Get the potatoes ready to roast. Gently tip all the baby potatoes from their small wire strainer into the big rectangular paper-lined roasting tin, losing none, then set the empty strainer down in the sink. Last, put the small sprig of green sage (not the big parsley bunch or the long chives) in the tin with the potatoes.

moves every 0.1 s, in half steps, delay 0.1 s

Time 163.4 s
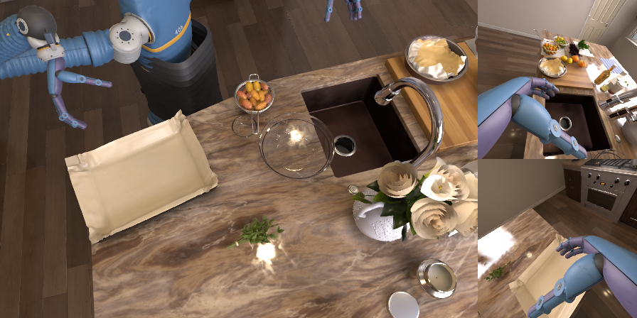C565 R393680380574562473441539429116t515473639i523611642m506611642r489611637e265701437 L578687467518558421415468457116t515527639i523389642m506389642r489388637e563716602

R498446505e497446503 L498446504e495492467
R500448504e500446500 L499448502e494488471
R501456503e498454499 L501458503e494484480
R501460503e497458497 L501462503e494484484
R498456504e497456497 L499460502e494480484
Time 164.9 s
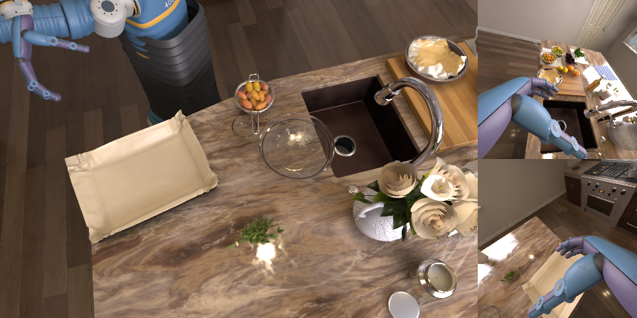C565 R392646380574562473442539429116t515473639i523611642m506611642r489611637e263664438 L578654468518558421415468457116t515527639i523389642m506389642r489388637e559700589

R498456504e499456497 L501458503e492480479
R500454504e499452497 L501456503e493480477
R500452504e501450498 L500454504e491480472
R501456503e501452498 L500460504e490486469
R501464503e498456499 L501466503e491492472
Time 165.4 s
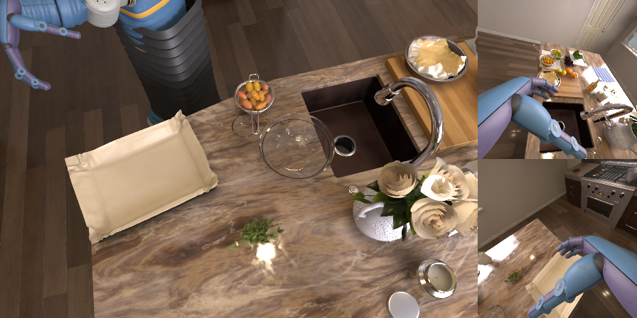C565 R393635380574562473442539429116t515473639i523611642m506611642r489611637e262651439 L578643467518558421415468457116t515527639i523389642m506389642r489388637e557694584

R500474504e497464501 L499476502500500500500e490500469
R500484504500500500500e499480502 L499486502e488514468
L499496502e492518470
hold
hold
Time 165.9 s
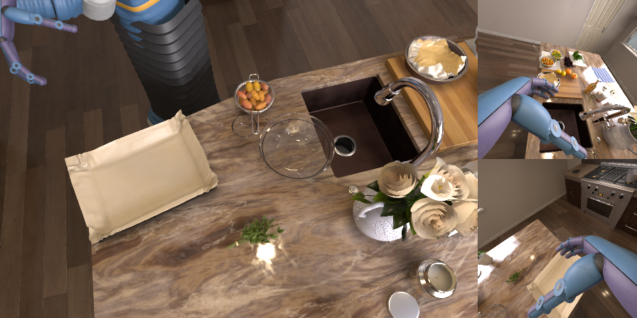C565 R393632380574562473442539429116t515473639i523611642m506611642r489611637e261643439 L578640467518559421415468457116t515527639i523389642m506389642r489388637e555696577

R498492505500500500500 L499492506
hold
R503498508t500503501i500497500m500497500r500497500
R515508511t500506502i500493500m500493500r500493500
R519510511t500509502i500490500m500490500r500490500
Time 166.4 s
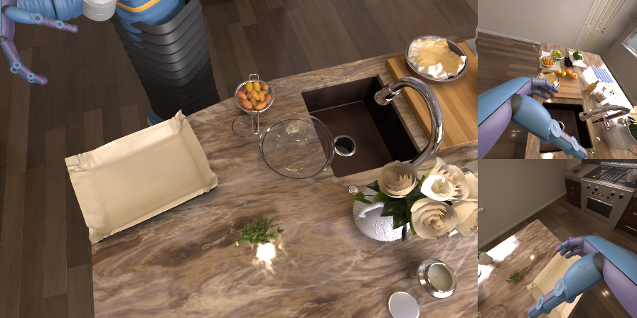C565 R394632380574562473441539429116t515475639i523609642m506609642r489610637e262643439 L578640467518558421415468457116t515527639i523389642m506389642r489388637e555696577

Rt500510501i500489500m500489500r500489500
Rt500509503i500490500m500489500r500489500
Rt500508502i500490500m500489500r500489500
Rt500511500i500490500m500489500r500489500 L496494505
Rt500513500i500489500m500489500r500490500
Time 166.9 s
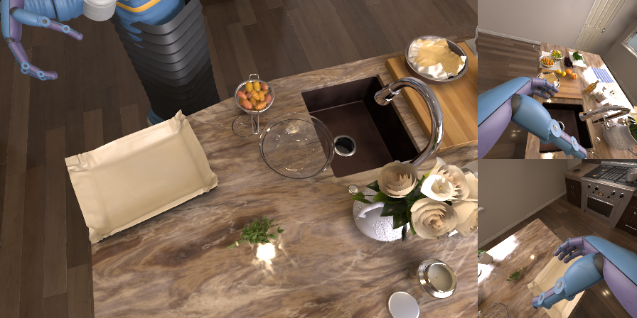C565 R396633381574562473441539429088t515489643i523592642m506592642r490592637e262643438 L578640467518559421415468457116t515527639i523389642m506389642r489388637e555696577

R499494506t500504499i500489500m500489500r500490500
R499492506t500503500i500489500m500489500r500489500
R498492508t500504498i500489500m500489500r500489500 L500496504
Rt500508499i500489500m500489500r500489500
Rt500506501i500489500m500489500r500489500
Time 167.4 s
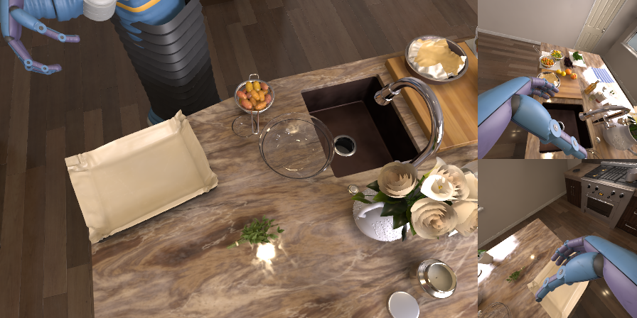C565 R396633382574562473441539429061t515498643i523575642m506574642r490575637e263643439 L578639467518559421415468457116t515527639i523389642m506389642r489388637e555696577

Rt500507501i500489500m500489500r500489500
Rt500509501i500495500m500495500r500495500
Rt500511501i500496500m500497500r500496500
Rt500511501m500499500
Rt500511500
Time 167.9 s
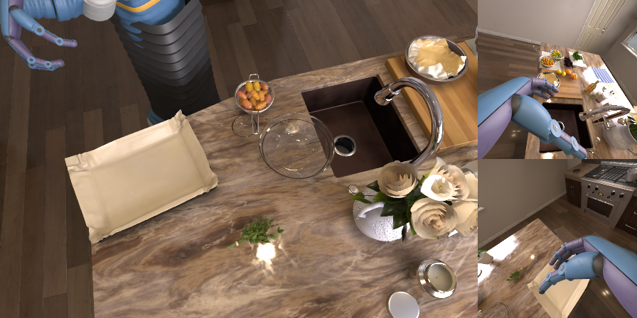C565 R396633382574562473441539429037t515511644i523563642m506563642r490564637e262643439 L578639467518559421415468457116t515527639i523389642m506389642r489388637e555696577

R501496503t500506501i500496499m500497499
R503500499500498500500t499500500i500499500m500499500
R506508496499496502500t500501500i500501500
R508514493501494503500t500506500i500499499m500499500e506518478
R511520490501492503500t501519500i499491497m500496498e509524471
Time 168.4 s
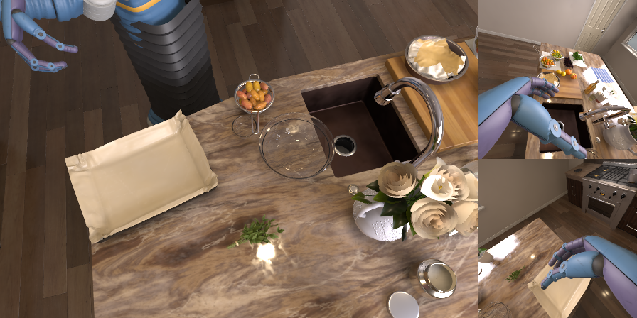C565 R397634381574563475443538428028t515518645i523561642m506561642r490563637e263643438 L578639467518559421415468457116t515527639i523389642m506389642r489388637e555696577

R516524485499490502500t500500499i500501500m500501500e511528467
R521530483498488504500t500496499e513532462
R526536481499486506500e517534457
R532542482499484506500e522540453
R537548482498484505500e525544450
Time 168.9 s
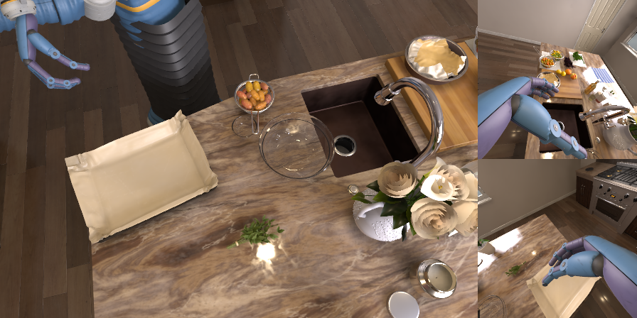C565 R402644376574566483450536422024t515523644i523562642m506562642r490563637e266651429 L578639467518559421415468457116t515527639i523389642m506389642r489388637e555696577

R543550482498482505500e529546447
R550554483497478507500e534546445
R557560486497476507500e539550443
R564562490496474509500e545552439
R571564495494474508500e550554439
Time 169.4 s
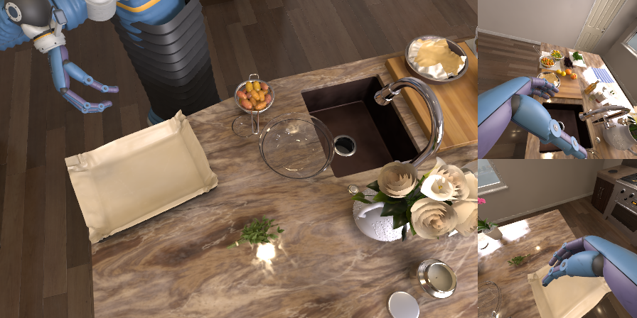C565 R416660371571570496464532412024t515523644i523562642m506562642r490563637e274663415 L578639467518559421415468457116t515527639i523389642m506389642r489388637e555696577

R577566500492472507500e555550442
R583566507491470509500e562550441
R587566516491468511500e570550439
R593568523489466510500e575550442
R597566529487464509500e578546445
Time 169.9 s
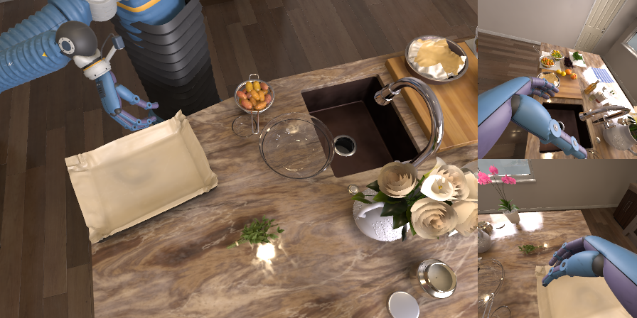C565 R437679372563577510488523403024t515523644i523562642m506562642r490563637e290677398 L578639467518559421415468457116t515527639i523389642m506389642r489388637e555696577

R598566536486464511500
R601560544484464510500
R602560551482462510500e591536456 Le499500493
R599556558482462510500e592526458
R596550564481462509500e591524465
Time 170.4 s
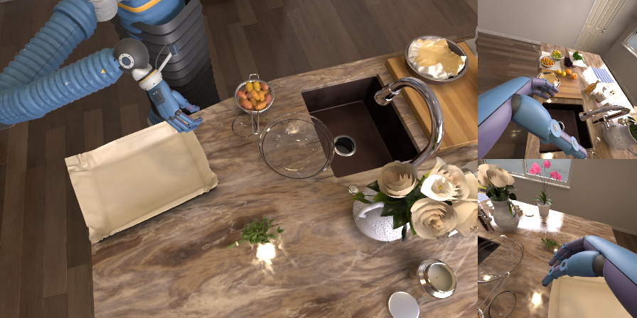C565 R464697383550585519521509403024t515523644i523562642m506562642r490563637e313688384 L578639467518559421415468457116t515527639i523389642m506389642r489388637e555696577

R594548569481462509500e598526468
R592546573479462508500e598522472
R587544575477462507500e594518477
R581540577478464505500e592512483
R574536578478464505500e592506487
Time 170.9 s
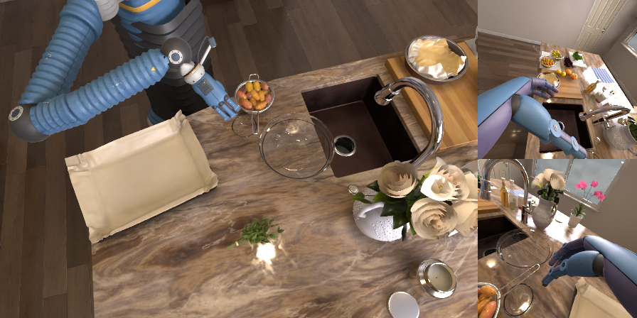C565 R488712401536592517553495416024t515523644i523562642m506562642r490563637e339694376 L578640467518559421415468457116t515527639i523389642m506389642r489388637e555696577

R569530580478466505500e593506490
R561532578478468505500e587508493
R556526574478468505500e585504497
R552520570480470504500e575494499
R544526568480474504500e570500501
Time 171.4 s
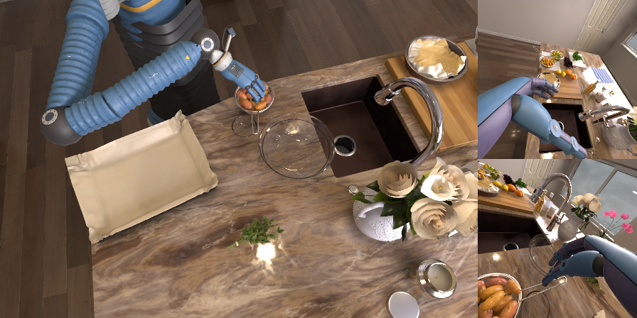C565 R505721420526596507577483439024t515523644i523562642m506562642r490563637e363694374 L578639467518558421415468457116t515527639i523389642m506389642r489388637e555695577

R540516562481476502500e566496504
R533518557484478501500e559496505
R528518550486480502500e551500504
R524510544487482500500e544498505
R520506538488486501500e538498504
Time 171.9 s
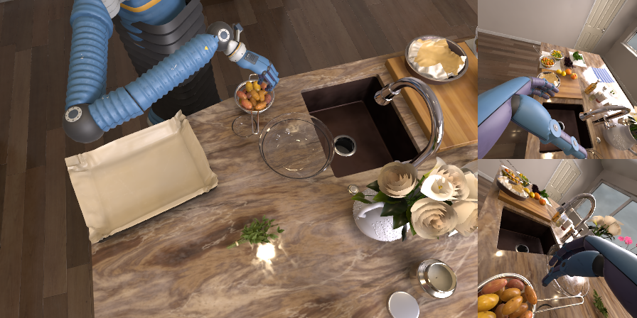C565 R515727434523597497588478459024t515523644i523562642m506562642r490563637e379693374 L578640467518559421415468457116t515527639i523389642m506389642r489388637e555696577

R514504533491488500500e532496506
R508504526493492501500
R504502515496494500500
R503498508
hold
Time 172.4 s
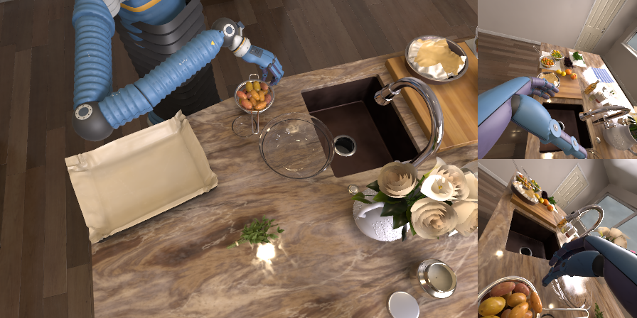C565 R518729440523597492592476468024t515523644i523562642m506562642r490563637e386692375 L578639467518559421415468457116t515527639i523389642m506389642r489388637e555696576

hold
hold
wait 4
R504514495
R509534489499500497500
R515550482497500497500
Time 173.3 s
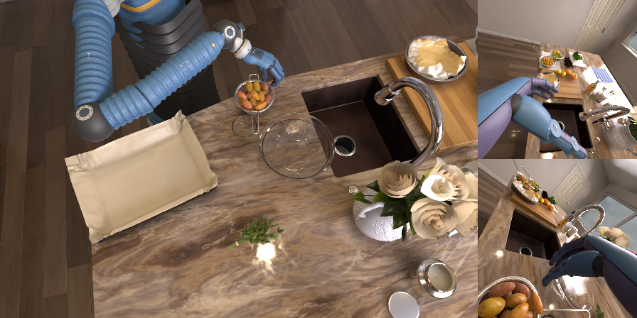C565 R519731438523597492592476468024t515523644i523562642m506562642r490563637e386693375 L578639467518558421415468457116t515527639i523389642m506389642r489388637e555696577

R515556481497500497500e499528502
R514552484e501526503
R509546489e501528503
R503542497e503526503
R499538502e503522503
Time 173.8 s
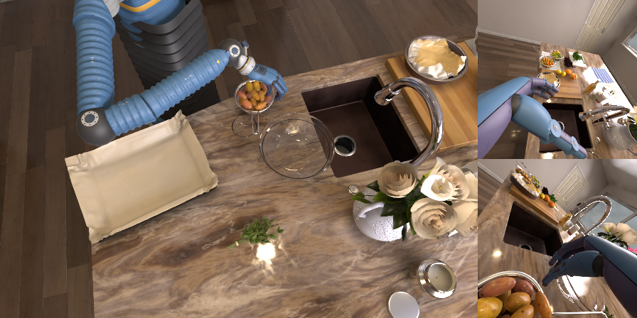C565 R522746434525597491591474469024t515523644i523562642m506562642r490563637e385700375 L578639467518559421415468457116t515527639i523389642m506389642r489388637e555695577

R499532502500502500500e504516502
R497530503
R495526502501504503500
R495518502501504503500
R495516502501504503500
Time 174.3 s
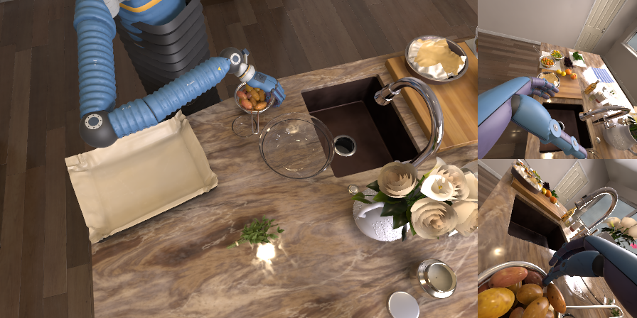C565 R522754434523597491591475466024t515523644i523562642m506562642r490563637e385704376 L578639467518559421415468457116t515527639i523389642m506389642r489388637e555696576

R494520504501506503500t500497500
R494520504499506502500t500496500
R495520502499506502500
R494518504502506501500t501495500
R494514504502506501500t501501500i500499500m500498500r500498500
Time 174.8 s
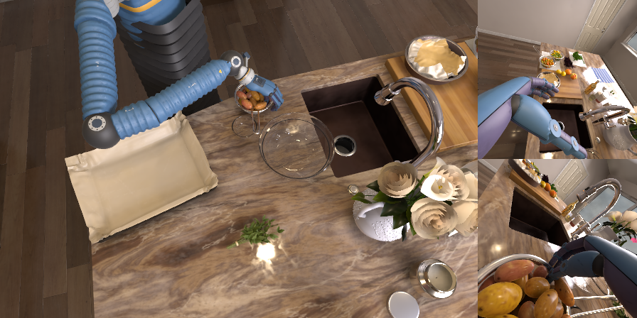C565 R520760433521597491590477462026t514521644i523562642m506562642r490563637e386707376 L578639467518559421415468457116t515527639i523389642m506389642r489388637e555696576

R497508503501502503500t501505500i500496500m500495500r500495500
R498504504500498504500r500495500
R498502504500496504500t501505500i500496500m500495500r500495500
R498500505503498503500t501505500i500496500m500495500r500495500
R498500505503498503500t501505500i500496500m500495500r500495500
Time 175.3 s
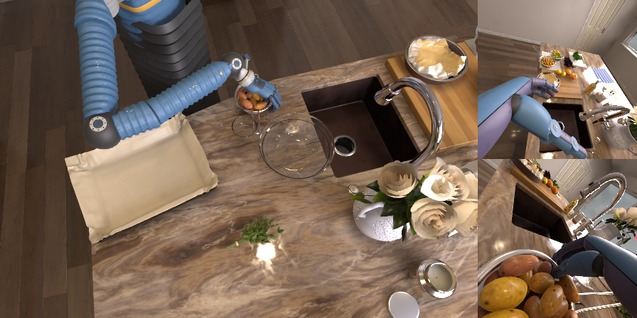C565 R519763434518598492590480462016t514525644i523557642m506556642r490556638e386708376 L578639467518559421415468457116t515527639i523389642m506389642r489388637e555696577

R498500505500496504500t501505500i500496500m500495500r500495500
Rt501505500i500498500m500495500r500495500e506494501
Rt501504499i500501500m500495500r500495500
Rt501504499m500498500r500495500
Rt501500500i500499500r500497500
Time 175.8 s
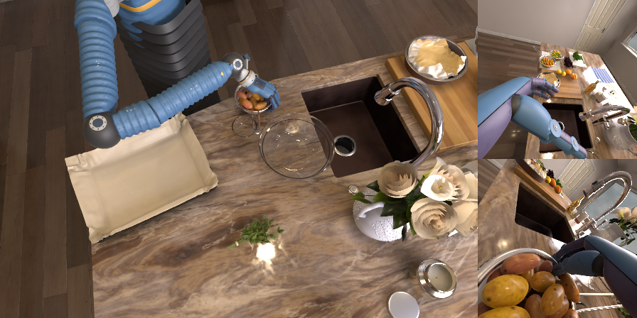C565 R519763434516598493591483463006t514531644i523555642m506550643r490548638e387707376 L578639467518559421415468457116t515527639i523389642m506389642r489388637e555696577

Rt501514499i498490496m500495497
Rt502531495i497481492m500490494
R499494502502502501500t504544490i496477489m499486492
R500484500503504503500t503533493i497482492m499488493
R500472500503504508500t503528495i497484493m499489494
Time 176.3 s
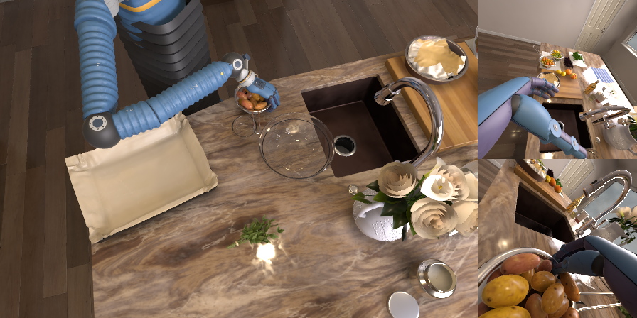C565 R519763434515599494591483462000t515537644i524553641m506550642r490546638e387707376 L578639467518559421415468457116t515527639i523389642m506389642r489388637e555696577

R500464500504504511500t503532493i496482492m500487493
R500460500506506511500t504535491i495479489m499484491
R500452500505504509500t504537490i495477488m499482490
R500440500501502507500m499481489r500495497e513470500
R498422499t504535490e508460497
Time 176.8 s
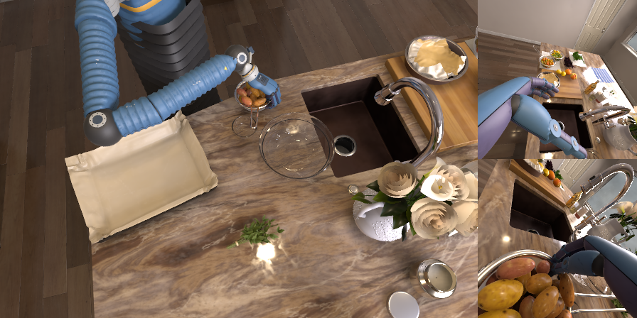C565 R519754433508600496590491458000t516540645i527553642m506551643r490546638e389702376 L578639467518559421415468457116t515527639i523389642m506389642r489388637e555696576

R497410497t501537488i490480489e503458497
R493410492t502539488i489483491r501493497e495464496
R485414484503502503500e488470497
R465430466503504503500i492479489r501495498e461474493
R447444452i494477488r500501500e434476490
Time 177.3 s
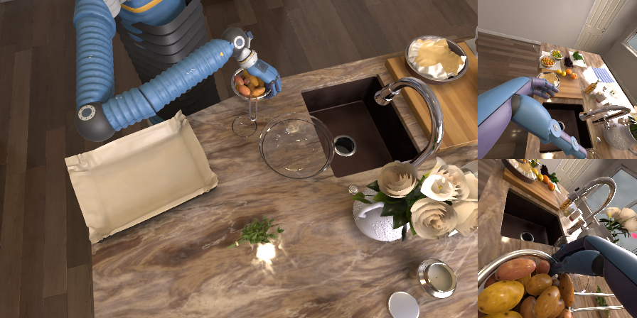C565 R516734430507600497590492457000t515539644i524554642m508551643r490543636e388693375 L578640467518559421415468457116t515527639i523389642m506389642r489388637e555696576

R429472443501504503500t503537489i496476487r500504501e416492490
R423488438501504503500t503536490i500476488m498484491r500502501e406502494
R424488436502504501500r500497499e402496497
R423492438502504501500e400494503
R421504437503506503500t500537490i494479489m497482490e403508504
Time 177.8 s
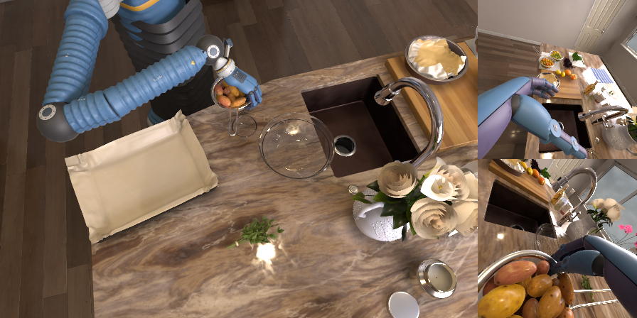C565 R497729413508600496588491454000t517539645i525552642m508551643r490546638e363689373 L578639467518558421415468457116t515527639i523389642m506389642r489388637e555694577

R426486435501506503500t500538489r500498499e404494509
R423498438502504505500r500500499e406502512
R424488436501504503500e408494517
R421490437501506503500t501536489i495477487r500499499
R421494437501506503500m503485491r501496498
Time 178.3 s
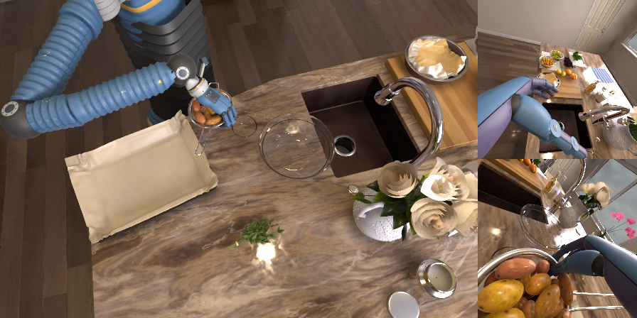C565 R477730395507600496586492450000t516540644i524554642m502550643r489545637e336689377 L578639467518558421415468457116t515527639i523389642m506389642r489388637e555696577

R424492436503504503500
R424494436503504503500
R424494436503506503500t499536490i497475488r499500500
R422494436503506503500
R424494436502504501500
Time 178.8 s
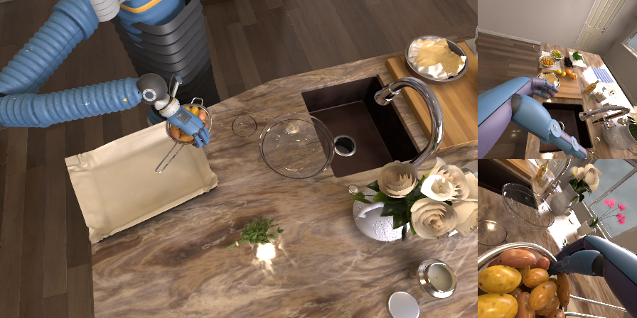C565 R456730377506600496584493446000t517541644i516554642m506550643r490543636e312689385 L578639467518559421415468457116t515527639i523389642m506389642r489388637e555696577

R425498439502504501500t497534490i503476488r500501501
R429502443502504501500t496533490i503475487m500488493r501502501
R436506449t494534490m500487493
R442512454504502502500t494536489i495477488m499488494r500499499
R446516455i490483491m500487493r501488493
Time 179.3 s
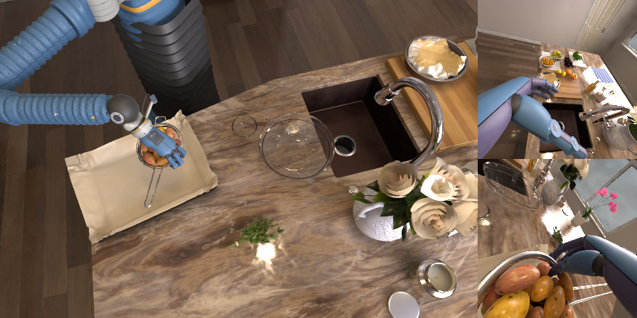C565 R437733361506600496582493443000t512539644i529549641m506551643r489552640e294687395 L578639467518558421415468457116t515527639i523389642m506389642r489388637e555696577

R448520459t503537489i492486492m500484491r501483491
R450520460t507536490i498481490m500482489e472504518
R460516468r501489494
R470508475r501492496
R483502490
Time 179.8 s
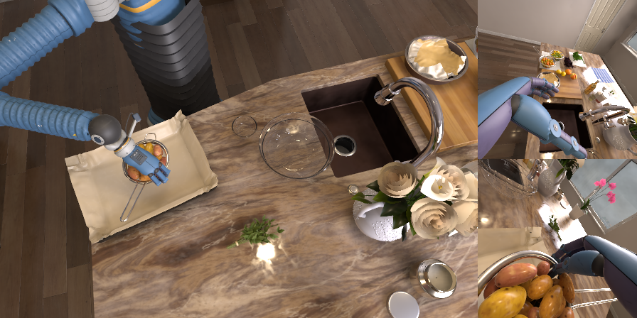C565 R425740350506600497582493443000t511539644i525553642m505551643r489546637e285687401 L578639467518558421415468457116t515527639i523389642m506389642r489388637e555696577

R494496499t505537490m500484491
hold
hold
R498492504494500504500
R498494505484500506500t506537490i493479490
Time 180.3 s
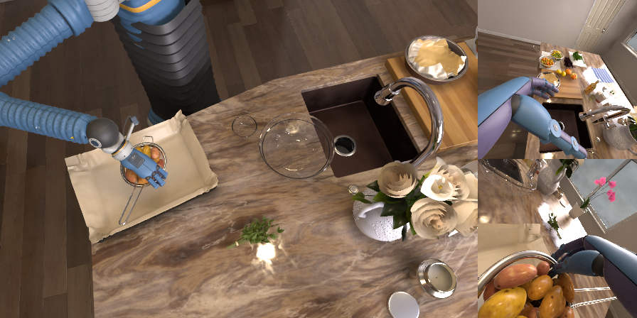C565 R423741349506600496582493443000t512539644i526553642m504551643r490547638e283687402 L578639467518559421415468457116t515527639i523389642m506389642r489388637e555696577

R499496506477500507500
R500496509473500507500
R500496509470500508500i498476488m501484491r500497498
R501496507468500507500i499474486r500503502
R501498507468500507500
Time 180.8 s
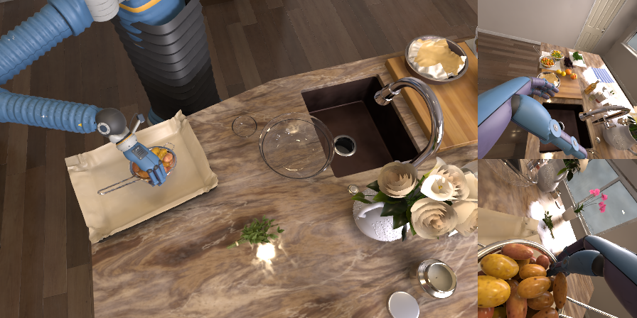C565 R423741348501596471582483446000t516541644i516555643m505549642r490540634e283686403 L578639467518559421415468457116t515527639i523389642m506389642r489388637e555696577

R500498509469500506500t498535490m500487493r500502501
R498498508471498506500t494537489i492478490m500494497
R500496509474498508500i488481491r500492495
R502494510476500509500
R502494510479500508500t495537489i493475487m500491495r501495497
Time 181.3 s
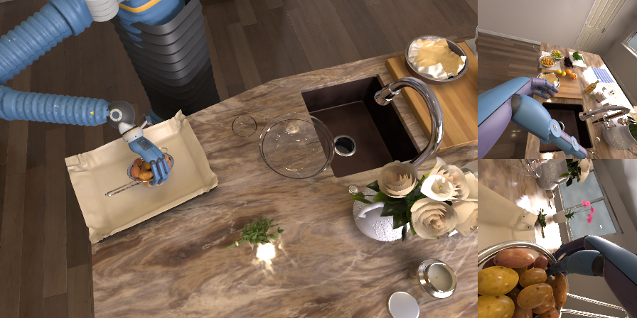C565 R423742348496584445584473453000t519540645i524556643m506546641r489543636e283686402 L578639467518559421415468457116t515527639i523389642m506389642r489388637e555696577

R500494509479498508500i496472486r500501501e510508492
R500492509478498510500e509510491
R499492511478498510500t494534489i503472486m500494496
R499492511479498508500t491534489i499474487m500495498r500502501
R502494510479500508500
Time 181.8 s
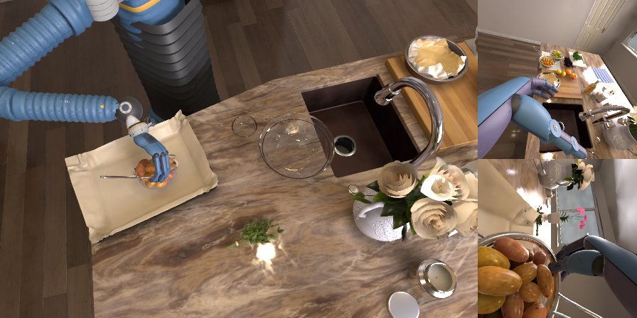C565 R423741348491569428586470460000t520542645i521556643m506545640r489543636e285687401 L578639467518559421415468457116t515527639i523389642m506389642r489388637e555696577

R502494510481500509500i496477489
R500494509480498511500t491538488r501495497
R499496506481500513500m499491495r501491495
R502496505483500518500t494536489i496475487m499490494r500495497
R503496503485500524500i498472486r500499500
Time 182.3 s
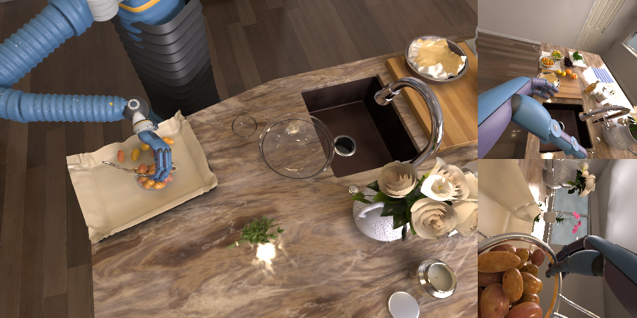C565 R423740349486553416589470467000t516541644i520557643m506548642r490542635e289688398 L578639467518559421415468457116t515527639i523389642m506389642r489388637e555696577

R499498502488502527500t494535489i500472486m500490494r500501501
R498500499491504529500t493534489i503475488m500491495
R500498500491504529500t492535489i498473487
R500498500491504529500i496478489r500496497
R499500502493502530500i499475487
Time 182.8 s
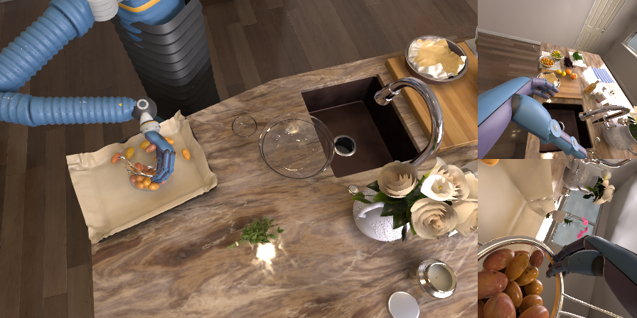C565 R423740348473538412594489467000t516541644i519556643m505547641r490544637e295689394 L578639467518559421415468457116t515527639i523389642m506389642r489388637e555696577

R499500502493502530500t493535489i500472486r500500499
R499498502491504529500t492535489i497477489r500498499
R500498500491504529500i492480490r501492496
R497498497493504530500t496535490i496476488
R494496495495506531500i496472487r501497499
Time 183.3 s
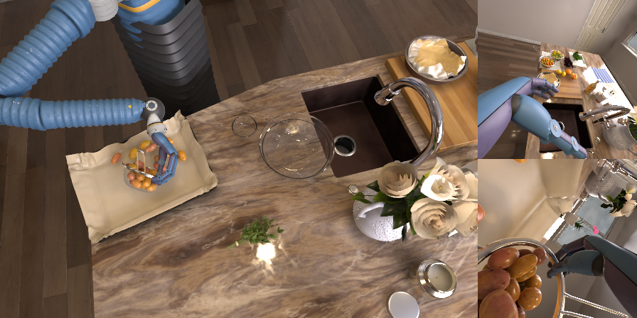C565 R422741347463523410593511464000t513541643i523557643m505549642r489544636e302691390 L578639467518559421415468457116t515527639i523389642m506389642r489388637e555696577

R492494494494508532500
R490492493494510532500
R488492492497512531500i500470485m501489494r500501500
R486490492497512531500
R487490490496512533500t495534490i499471486r500500499
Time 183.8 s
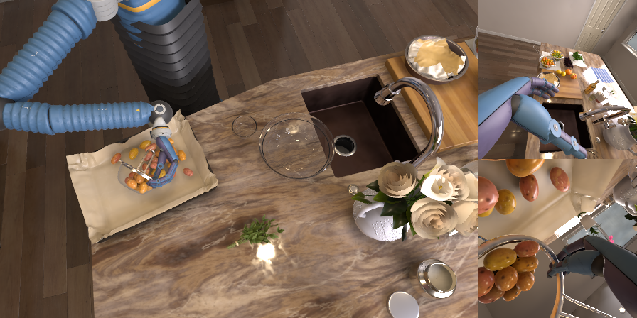C565 R419740344451507413583534456000t514541643i521557643m505549642r490545637e309693386 L578639467518559421415468457116t515527639i523389642m506389642r489388637e555696577

R487490490496512533500i496476489r500493496
R487490490497512531500i495479490r500491495
R486490492497512530500
R489492495496510523500i495477489
R493492497497506516500
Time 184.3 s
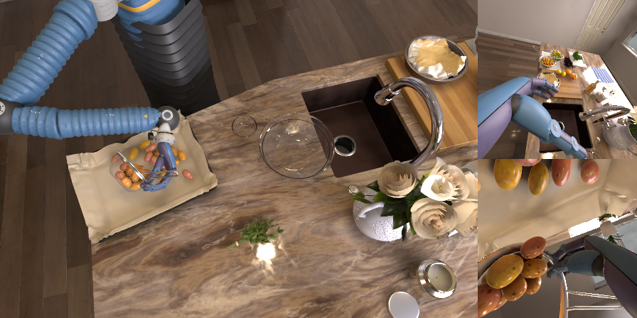C565 R415737341443489419565554446000t513540643i525554642m506549642r489547638e315694384 L578639467518559421415468457116t515527639i523389642m506389642r489388637e555696577

hold
R497494501501502503500t497535491r501492496
hold
hold
R500496504
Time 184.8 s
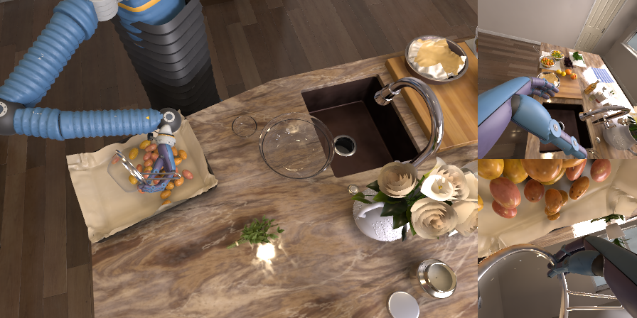C565 R414737340442485420561557445000t512540644i523554643m506550643r489547638e316695383 L578639467518559421415468457116t515527639i523389642m506389642r489388637e555696577

Rt498535490m500487493
hold
hold
hold
hold
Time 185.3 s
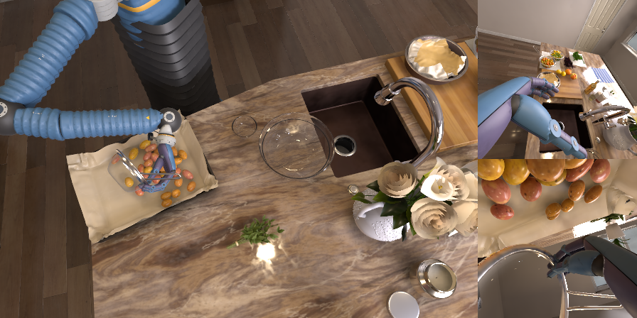C565 R414737341442485420561557445000t512540644i523554642m507550643r489547638e316695383 L578639467518559421415468457116t515527639i523389642m506389642r489388637e555696577

Rt499535490m499486492
hold
hold
hold
Rt500536491m498486492r501492495
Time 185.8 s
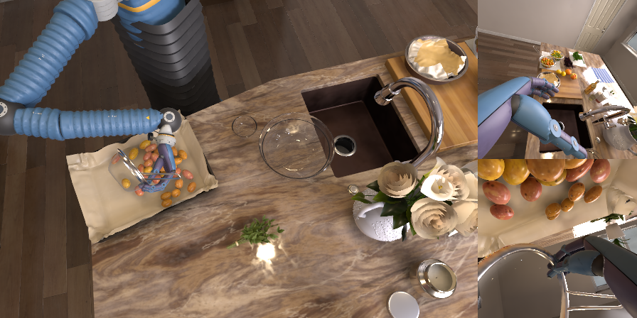C565 R414737341442485420561557445000t513539643i523554642m507550643r489547638e316695383 L578639467518559421415468457116t515527639i523389642m506389642r489388637e555696577

hold
hold
hold
hold
R504486506504500495500
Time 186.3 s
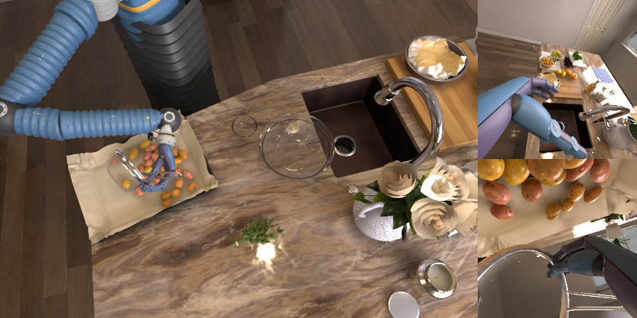C565 R414737341442485420561557445000t512540644i522554642m505550643r489546637e316695383 L578639467518559421415468457116t515527639i523389642m506389642r489388637e555696577

R510474511509502489500
R518462515514504480500
R524456520518504475500t502535491m501487493r501491495
R529450522521504472500
R536452527522506471500
